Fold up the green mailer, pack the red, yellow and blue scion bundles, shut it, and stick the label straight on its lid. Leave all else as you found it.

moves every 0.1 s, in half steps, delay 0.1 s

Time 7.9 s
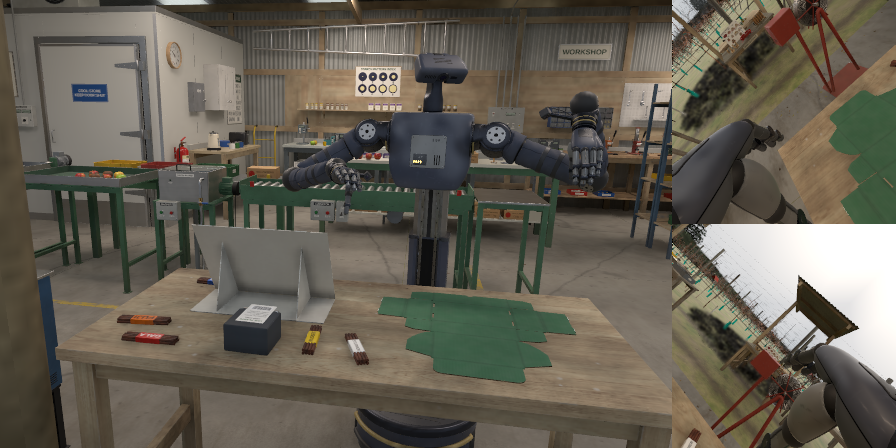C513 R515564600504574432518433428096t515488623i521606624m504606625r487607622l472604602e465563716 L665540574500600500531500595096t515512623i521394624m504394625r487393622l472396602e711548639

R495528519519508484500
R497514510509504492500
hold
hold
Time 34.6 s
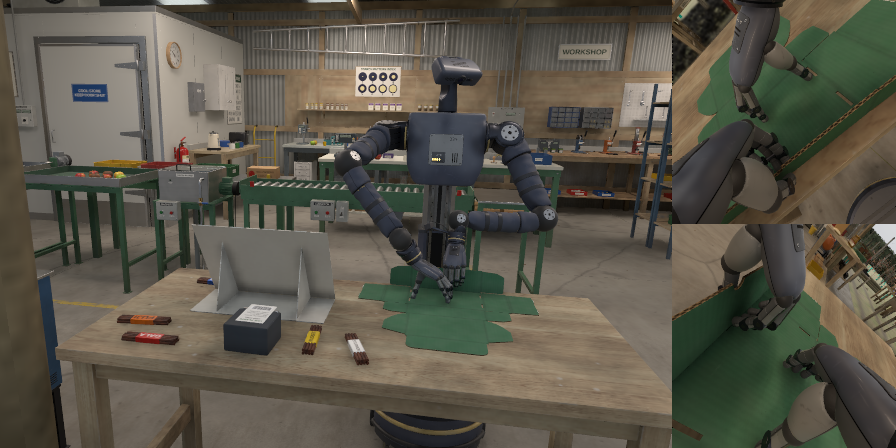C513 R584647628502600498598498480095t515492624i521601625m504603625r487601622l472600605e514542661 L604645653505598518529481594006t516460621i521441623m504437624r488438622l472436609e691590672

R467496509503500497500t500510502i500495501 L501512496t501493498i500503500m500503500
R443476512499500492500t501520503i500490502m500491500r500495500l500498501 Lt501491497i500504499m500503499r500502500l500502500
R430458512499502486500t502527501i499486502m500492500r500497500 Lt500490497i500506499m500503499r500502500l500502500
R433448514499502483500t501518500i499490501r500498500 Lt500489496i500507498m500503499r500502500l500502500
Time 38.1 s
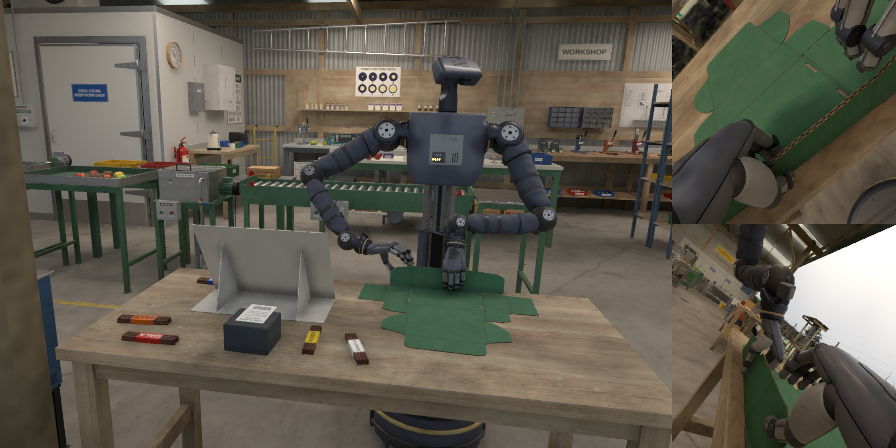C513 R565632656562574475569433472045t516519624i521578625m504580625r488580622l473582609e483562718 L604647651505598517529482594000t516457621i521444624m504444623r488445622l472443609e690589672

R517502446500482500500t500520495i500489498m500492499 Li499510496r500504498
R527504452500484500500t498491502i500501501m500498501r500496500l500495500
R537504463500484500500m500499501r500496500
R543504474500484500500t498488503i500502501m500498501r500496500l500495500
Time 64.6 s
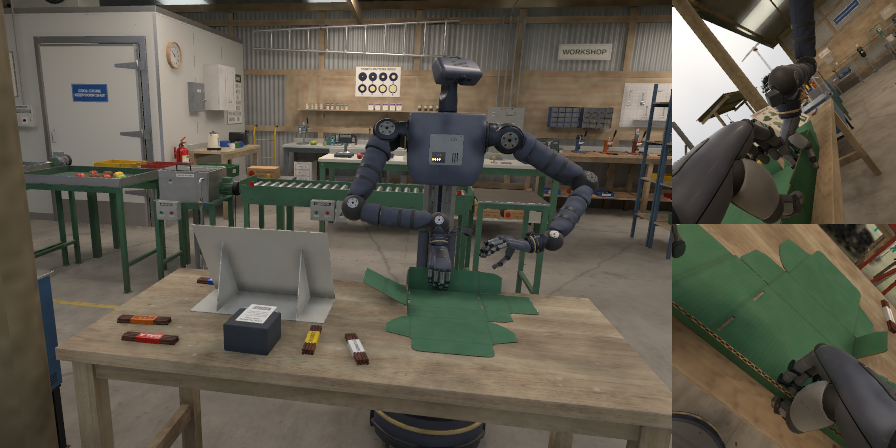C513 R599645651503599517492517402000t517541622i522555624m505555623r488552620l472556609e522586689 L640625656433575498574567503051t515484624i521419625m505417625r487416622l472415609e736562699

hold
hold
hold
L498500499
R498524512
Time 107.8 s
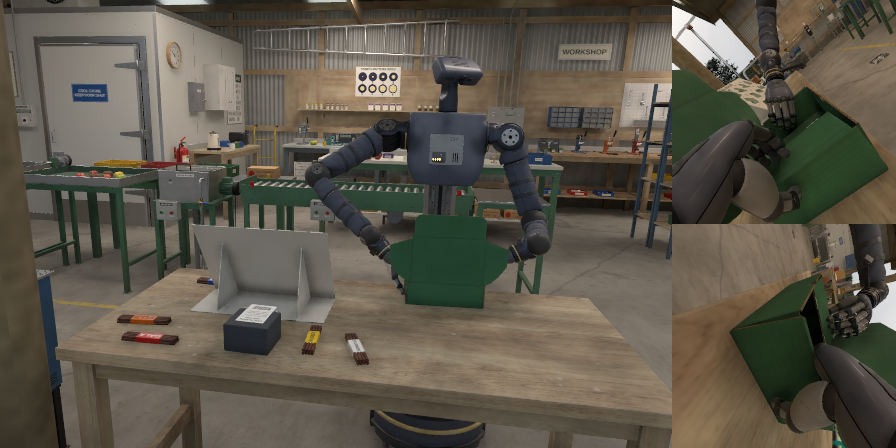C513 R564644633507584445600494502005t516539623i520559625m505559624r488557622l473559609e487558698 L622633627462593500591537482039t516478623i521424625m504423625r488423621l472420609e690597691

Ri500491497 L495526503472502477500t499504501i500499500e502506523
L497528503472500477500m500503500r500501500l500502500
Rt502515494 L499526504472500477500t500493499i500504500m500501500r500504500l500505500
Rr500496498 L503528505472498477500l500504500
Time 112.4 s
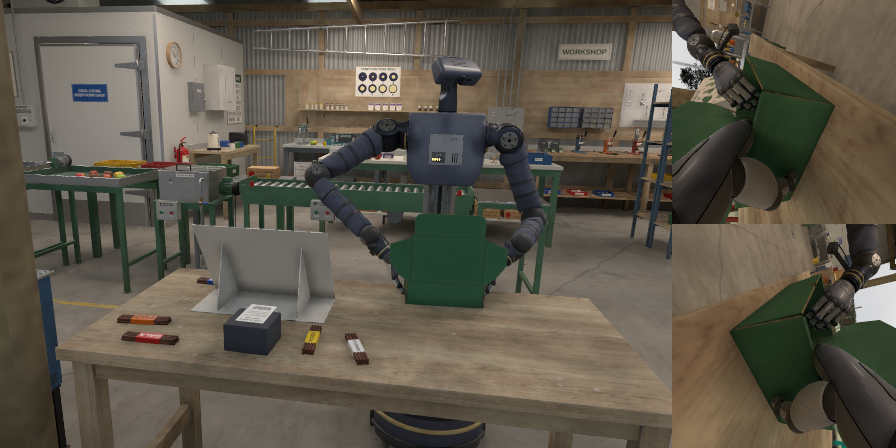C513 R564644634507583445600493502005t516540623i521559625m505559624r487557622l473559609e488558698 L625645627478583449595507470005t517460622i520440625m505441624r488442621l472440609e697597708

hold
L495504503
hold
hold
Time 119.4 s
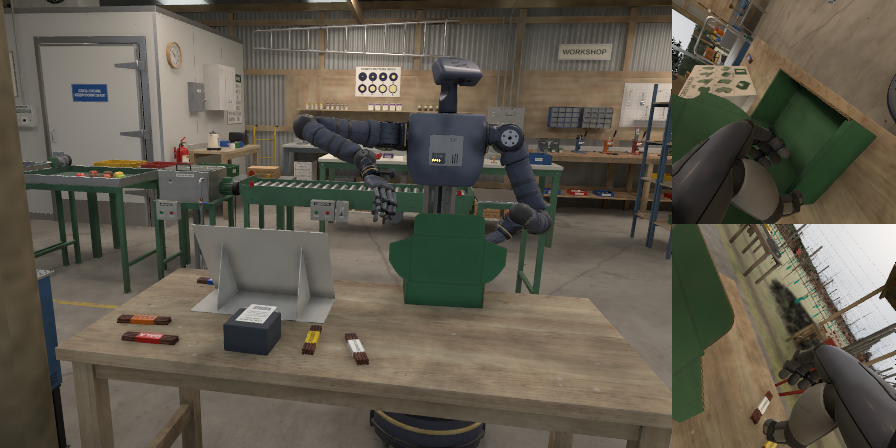C513 R540577613490594466551476417052t515513624i521581625m504581625r488581622l473583609e477514703 L624624627490596475596503473043t515482624i521424625m504424625r488423621l472421609e695596691

R520518556535490508500e505482491
R519514552533490507500e509492486
R511510533522494505500e506494490
R504504511509498502500
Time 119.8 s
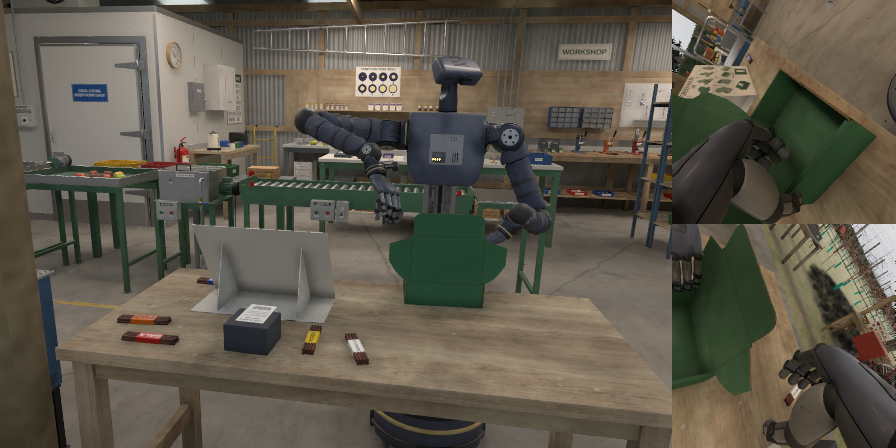C513 R544581625486598489557499418054t515512624i521581625m504581625r488582622l473584609e478509700 L624624627491596475596503473043t515482624i521424625m504424625r488423621l472421609e695596691

hold
hold
hold
L500500500499500502500
L499498502497502503500
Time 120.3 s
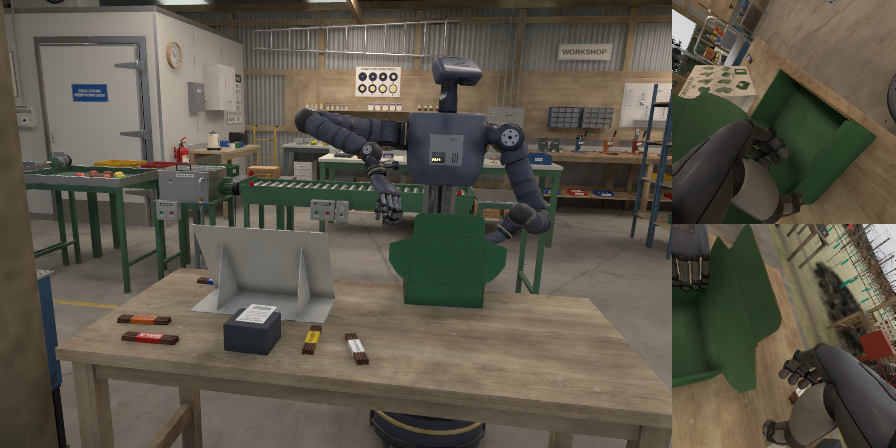C513 R544581626486599491557501418054t515512624i521581625m504581625r488582622l473584609e478508699 L624624627490596474596503473043t515482624i521424625m504424625r488423621l472421609e695596691

L497494503498504506500
L493490505498506509500
L490488505497508510500
L489484507496510515500e512494502
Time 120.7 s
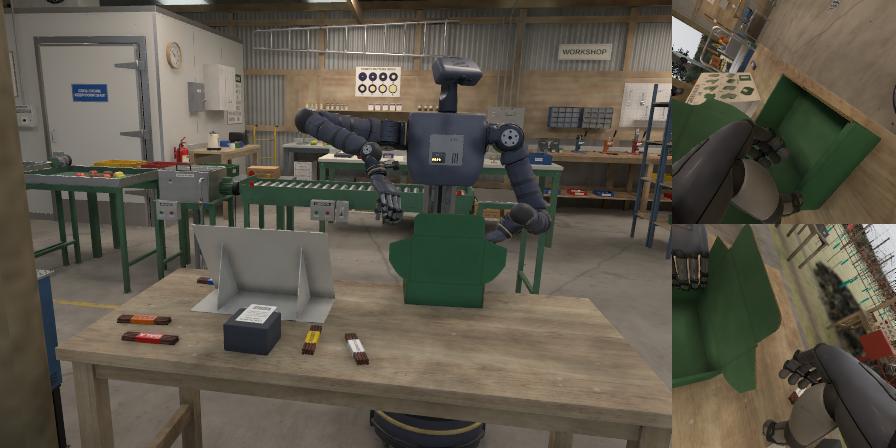C513 R544581626486599491557500418054t515512624i521581625m504581625r488582622l473584609e478508699 L622622628483595473595508469043t515482624i521424625m504424625r488423621l472421609e695596692

L489480507493512518500e517494504
L488474508492514522500e515496507
L487470510489514525500e514496509
L485464508488512527500e516494509
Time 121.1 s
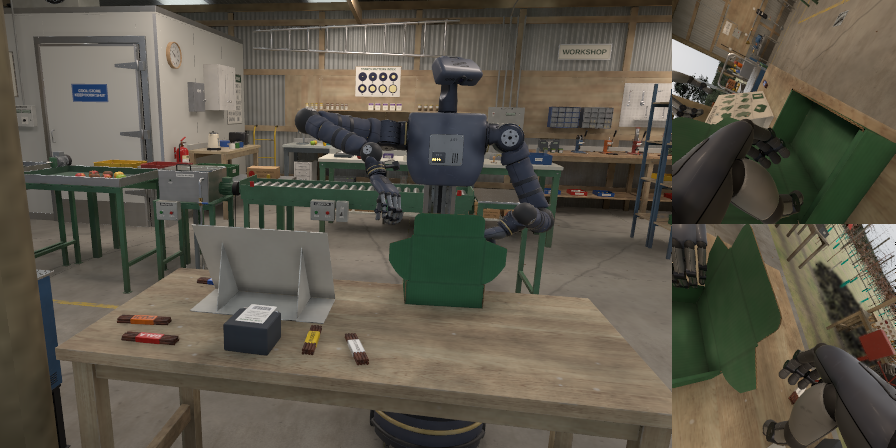C513 R544581626486599491557501418054t515512624i521581625m504581625r488582622l473584609e478508699 L619616630466589470589520459043t515482624i521424625m504424625r488423621l472421609e698595694

L486460507488512529500e516494509
L489452507486512532500e518492510
L490446505484510534500e519492511
L493440505482508537500e522492511
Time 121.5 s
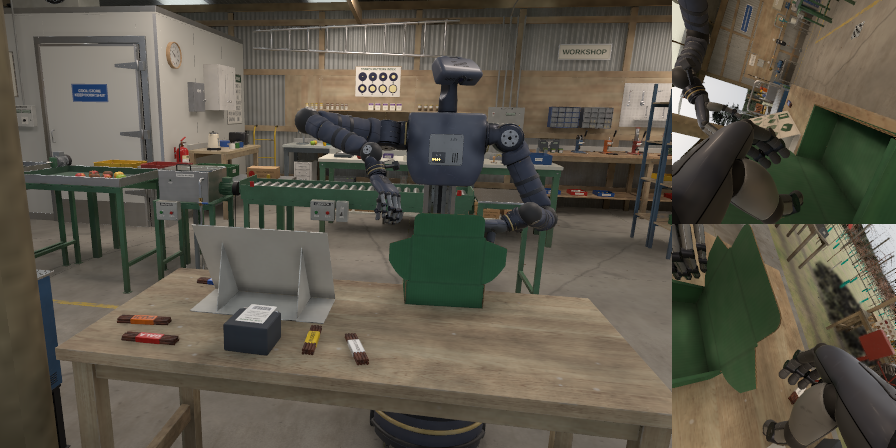C513 R544581626486599491557500418054t515512624i521581625m504581625r488582622l473584609e478508699 L615605631444575465578535449043t515482624i521424625m504424625r488423621l472421609e702593696

L496436502482506540500e524490512
L500430500481502541500e524490512
L507424495481498541500e522488514
L513420490481494541500e522488514
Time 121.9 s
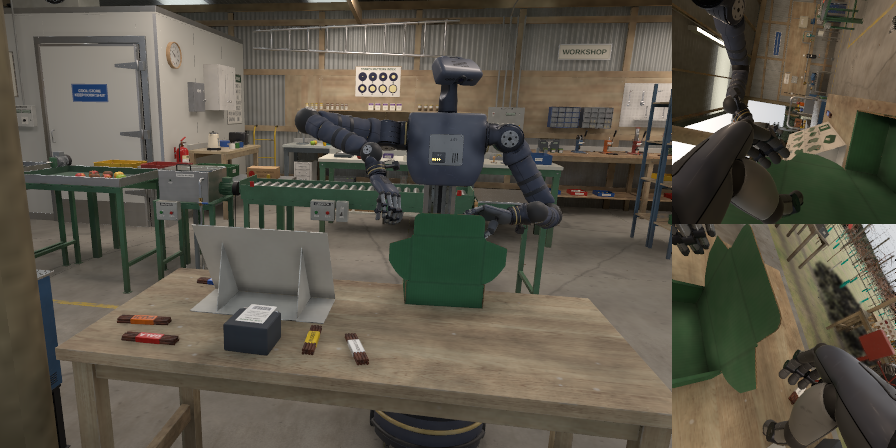C513 R544581626486599491557500418054t515512624i521581625m504581625r488582622l473584609e478508699 L614591631426553459566548442043t515482624i521424625m504424625r488423621l472421609e706591697

L519418487481490541500e525486513
R500500500 L527418484481486541500e527486515
L535418477482480540500e525484513
L542422472485476537500e525484513
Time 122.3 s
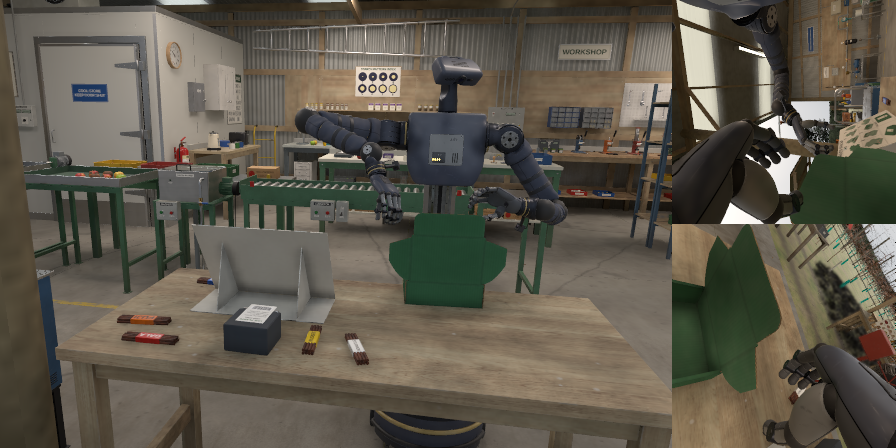C513 R544581625486599491557500418054t515512624i521581625m504581625r488582622l473584609e478508699 L620570626419518444554560440043t515482624i521424625m504424625r488423621l472421609e714587701

L547426469487472534500e525482513
L551430464490470533500e525482513
L558438460494468529500e524480512
L562448458498466524500e524480512
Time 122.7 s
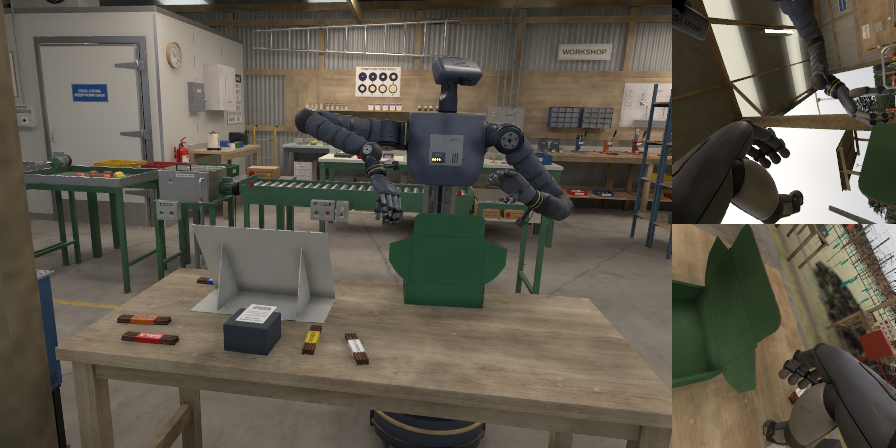C513 R544581625486599491557500418054t515512624i521581625m504581625r488582622l473584609e478508699 L632554617431496427551568448043t515482624i521424625m504424625r488423621l472421609e720583703

L562458458502464520500e522480514
L562468458503464515500e524480512
L560478459507464511500e522478511
L556488461512466507500e522478511
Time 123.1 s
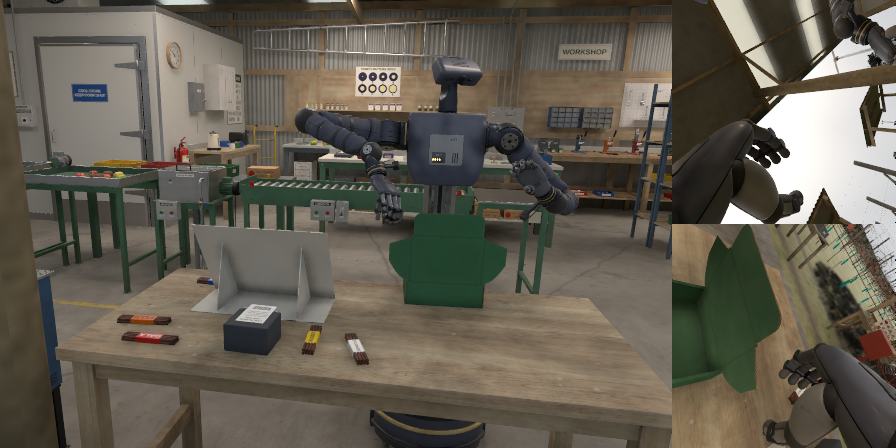C513 R544581626486599491557500418054t515512624i521581625m504581625r488582622l473584609e478508699 L644547609451491413554575461043t515482624i521424625m504424625r488423621l472421609e724579705

L551498464516470503500e521476510
L546508468518474497500e519476508
L539514473519478493500e519476508
L534518479521482491500e518478507
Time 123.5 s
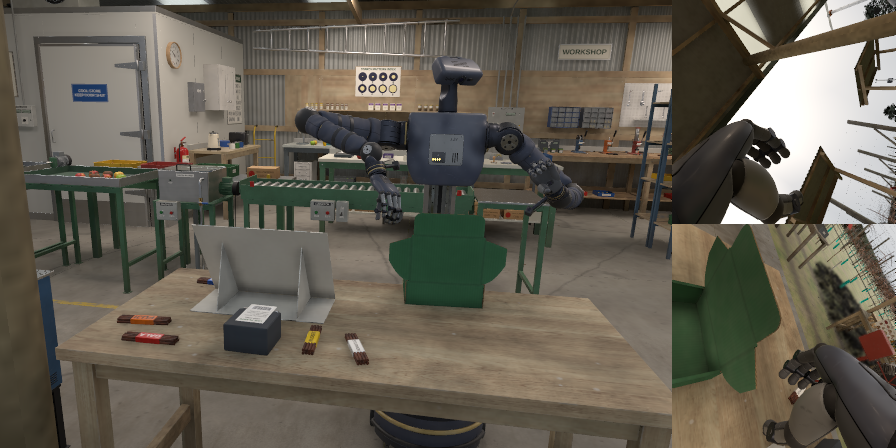C513 R544581625486599491557500418054t515512624i521581625m504581625r488582622l473584609e478508699 L657548600472504404561578486043t515482624i521424625m504424625r488423621l472421609e730572707

L526524485522486490500e519478505
L518528491522490487500e517476504
L511528496520494486500e516476503
L508526499519498487500e514476502
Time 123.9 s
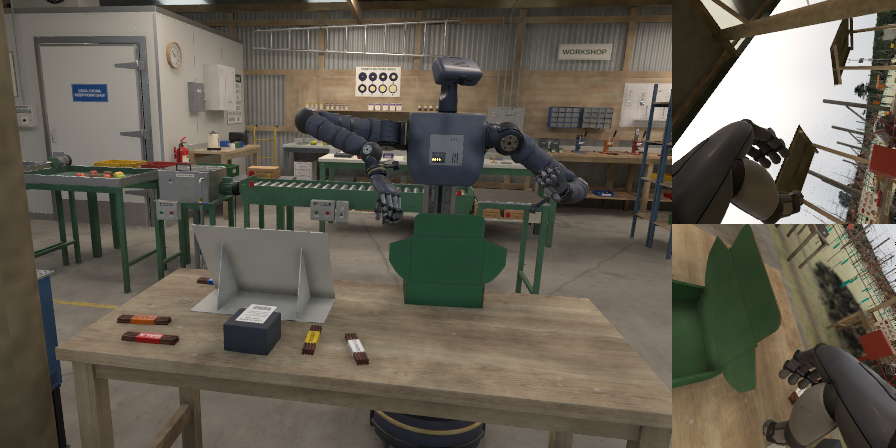C513 R544581625486599491557500418054t515512624i521581625m504581625r488582622l473584609e478508699 L661554597481522404569572503043t515482624i521424625m504424625r488423621l472421609e734566708

L506528502517500489500e516476500
L504526501515502489500e515474497
L504528501515504492500e513478498
L506536502521504494500e510482498
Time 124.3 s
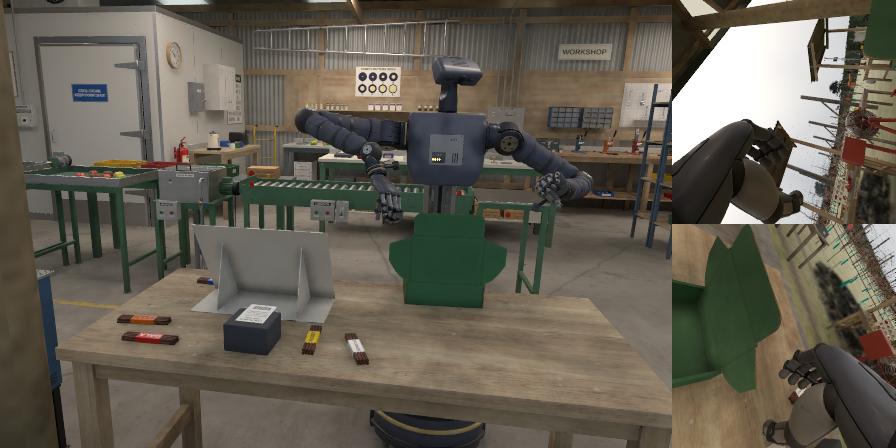C513 R544581625486599491557500418054t515512624i521581625m504581625r488582622l473584609e478508699 L662560598482533407574566509043t515482624i521424625m504424625r488423621l472421609e737562708

L505552507534506503500e504492501
L501562514545510512500e500502506
L499562523548512517500e495508509
L498554527549512520500
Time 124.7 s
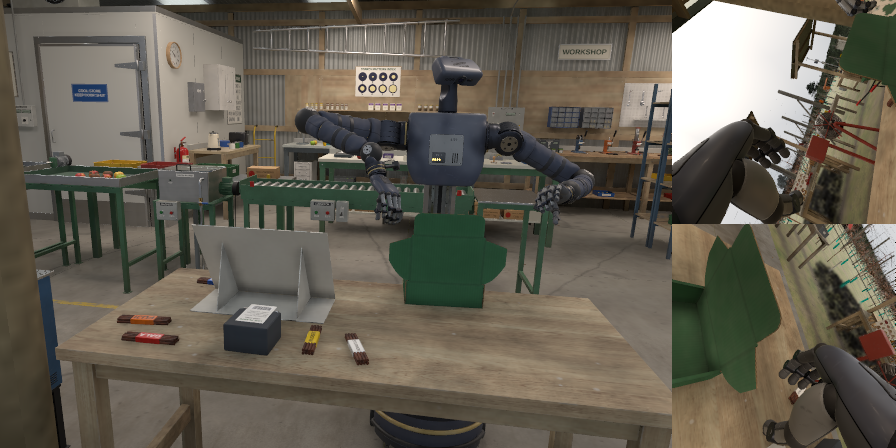C513 R544581625486599491557501418054t515512624i521581625m504581625r488582622l473584609e478508699 L662572600475556421573565522043t515482624i521424625m504424625r488423621l472421609e738560708

L497544529544512519500
L494534529537512518500
L492526528533512517500
L495520525530510515500
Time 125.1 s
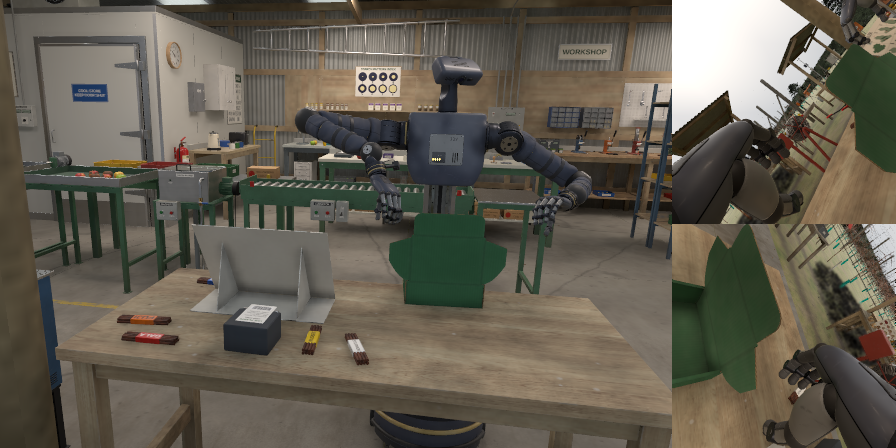C513 R544581625486599491557500418054t515512624i521581625m504581625r488582622l473584609e478508699 L661583608458573447566565538043t515482624i521424625m504424625r488423621l472421609e736563710

L496512523524508512500
L496508520518506510500
L498506514514504509500
L498504509508504506500
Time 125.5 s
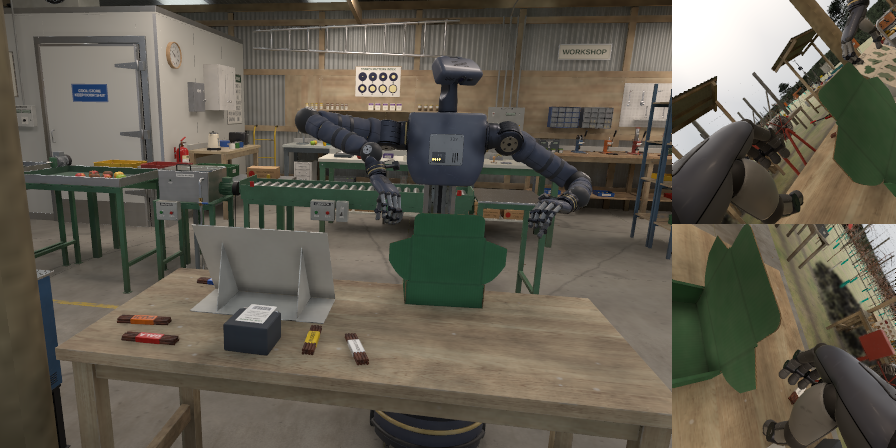C513 R544581626486599491557500418054t515512624i521581625m504581625r488582622l473584609e478508699 L660585613449577460563564544043t515482624i521424625m504424625r488423621l472421609e736563711

L499502504505502504500
L499500502
hold
hold
hold
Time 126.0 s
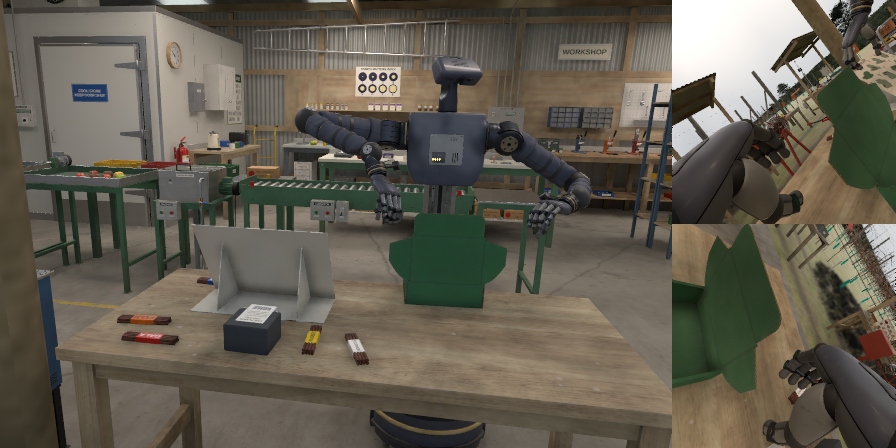C513 R544581625486599491557500418054t515512624i521581625m504581625r488582622l473584609e478508699 L659585614448576462562564545043t515482624i521424625m504424625r488423621l472421609e736563711

B501500497
B505500489
B511500477
R497502497 B517500466
B521499456
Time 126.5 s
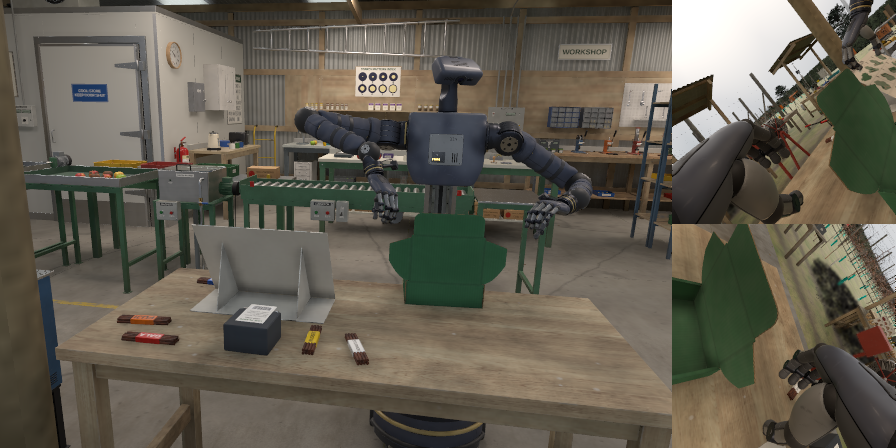C513 R540580626485598491555500416054t515512624i521581625m504581625r488582622l473584609e477508701 L655585611446576464563565543043t515482624i521424625m504424625r488423621l472421609e735564705

L495502496501502498500 B525499446
R497500500 L496500499 B529498439
B533498433
R497500500 B535498428
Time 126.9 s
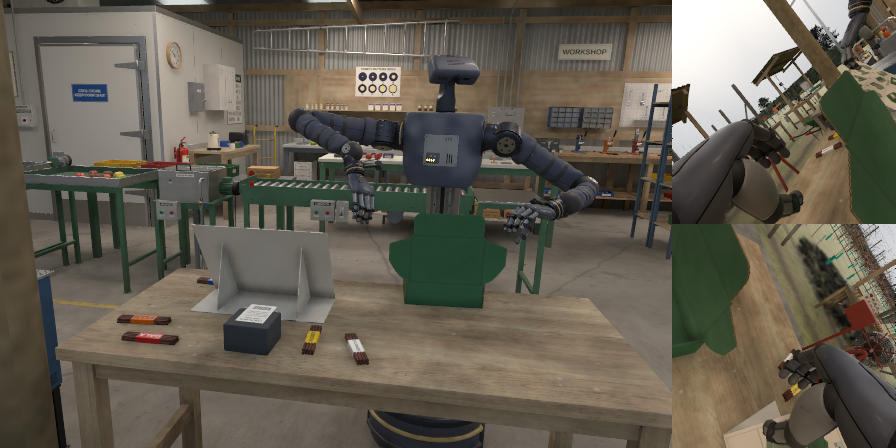C513 R518581629484599494539500408054t515512624i521581625m504581625r488582622l473584609e468508717 L628585593441577475571564530043t515482624i521424625m504424625r488423621l472421609e722563666

R497502500 B537497425
L497500500 B538497421
B538497422
B537497424
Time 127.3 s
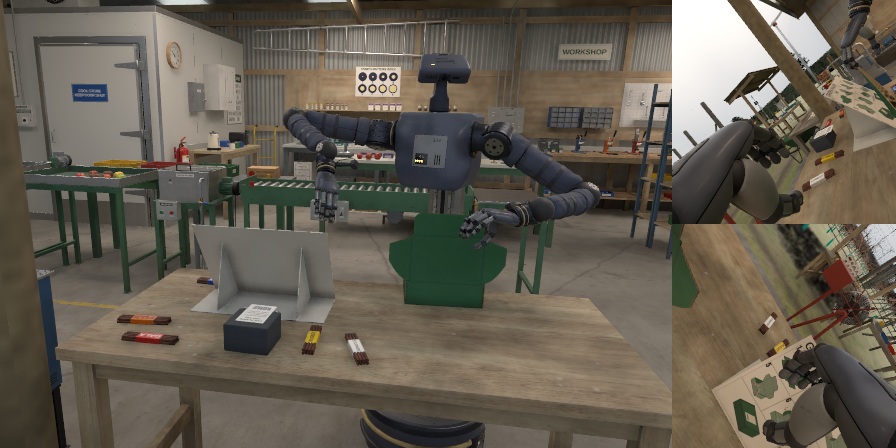C513 R490581638483599498516501401054t515512624i521581625m504581625r488582622l473584609e463508736 L589586577437577489576564513043t515482624i521424625m504424625r488423621l472421609e697563626

B536497426
B534498431
B531498437
B528498443
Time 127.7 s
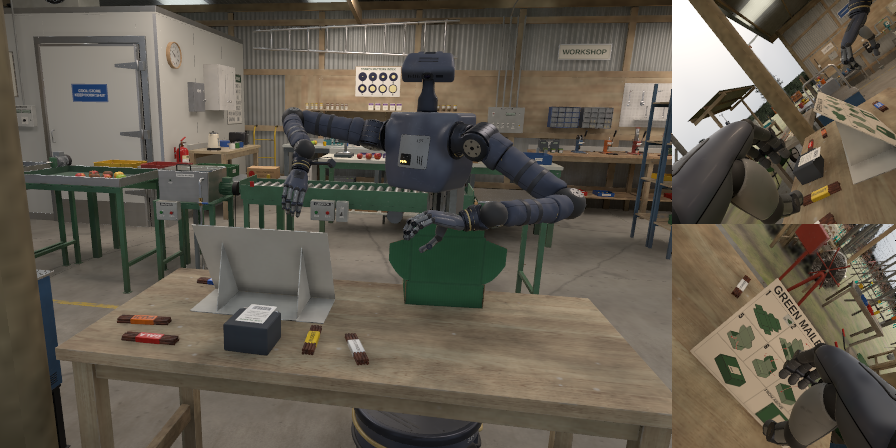C513 R467581652483599501494500400054t515512624i521581625m504581625r488582622l473584609e462508753 L550586572436577503577564496043t515482624i521424625m504424625r488423621l472421609e668563597

R502498501 B524498451
B519499462
R503498500 L503498500 B514499473
L506498500 B509499482
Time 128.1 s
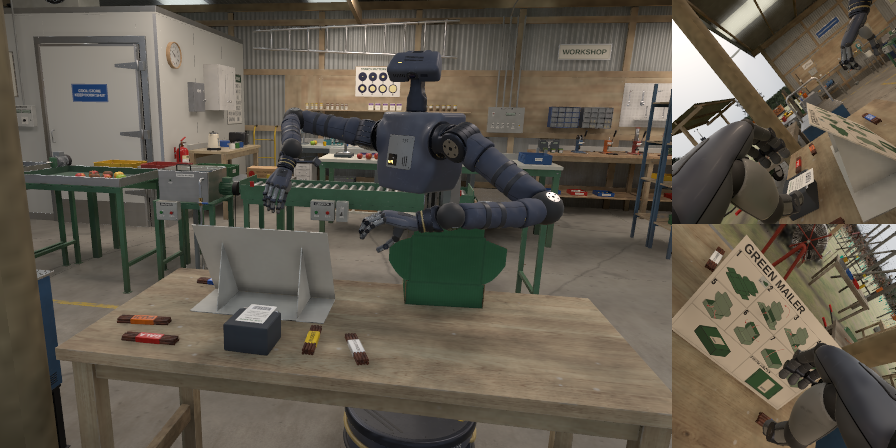C513 R454581664484599504480500402054t515512624i521581625m504581625r488582622l473584609e463508763 L525586572437577512576564486043t515482624i521424625m504424625r488423621l472421609e648563582

hold
R504498498 L506500500
hold
hold
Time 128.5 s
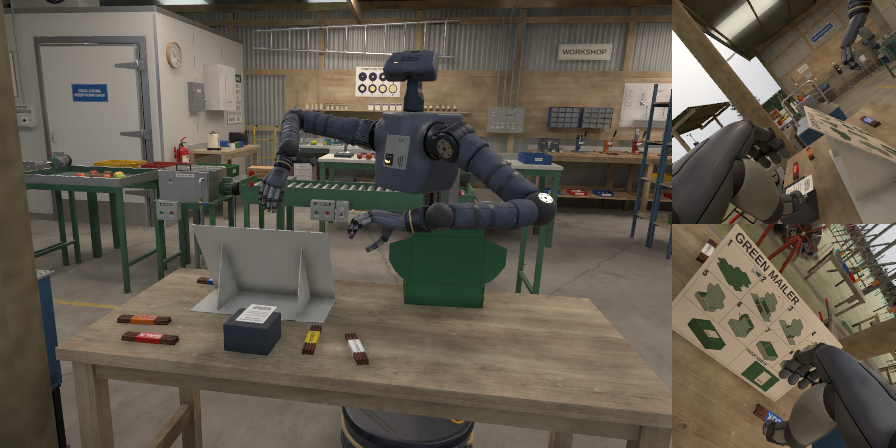C513 R453581665484599504478500402054t515512624i521581625m504581625r488582622l473584609e463508763 L522585572437577513575564484043t515482624i521424625m504424625r488423621l472421609e646563582

hold
hold
R464522496 L482512466499496489500t500502500i500499500m500499500r500499500l500499500
R433542493 L466524435497492479500t500503500i500498500m500498500r500498500l500498500
